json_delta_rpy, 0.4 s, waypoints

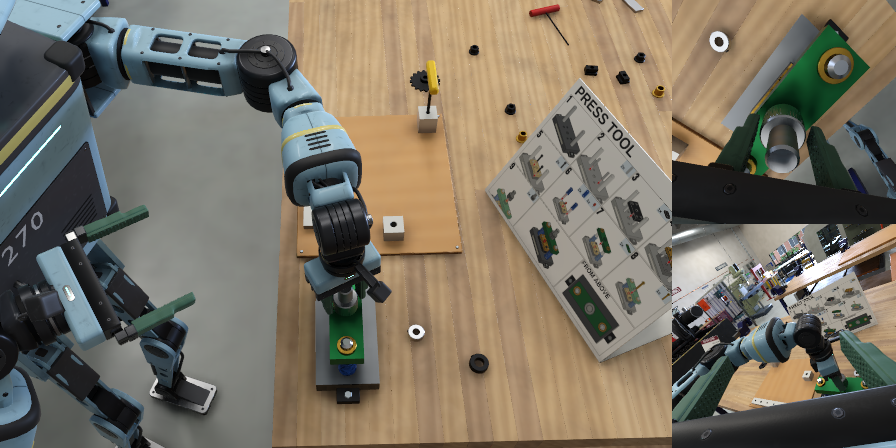R 410 -86 455, 56 83 -9, 77 -55 -33, 110. L 560 103 132, 1 0 -100, -65 -76 -1, 50. Base. Camera 771 -382 1102, -24 52 -82, 93 38 -3

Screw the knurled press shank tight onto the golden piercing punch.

{"right": {"position": {"x": 0.2, "y": 0.0, "z": -0.1}}, "left": {"position": {"x": 1.0, "y": -0.1, "z": 0.0}, "rotation": {"roll": 0.0, "pitch": 0.0, "yaw": 27.5}}, "base": {"forward": 0.0, "left": 0.2, "turn_left": 0.0}}
